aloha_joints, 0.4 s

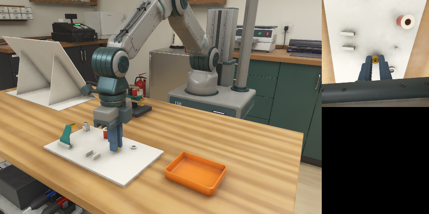R joints 2 49 6 74 -5 58 -95, 685 17 29, 0 0 -100, -98 -18 0, 13. Torso joints 452. Base. Camera 1090 413 353, -79 -50 -36, -54 84 1
[0.035, 0.847, 0.106, 1.287, -0.092, 1.015, -1.667, 0.12, 0.452, 0.000, 0.000, 0.000]

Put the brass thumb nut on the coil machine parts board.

[0.035, 0.852, 0.106, 1.289, -0.093, 1.007, -1.666, 0.25, 0.452, 0.000, 0.000, 0.000]
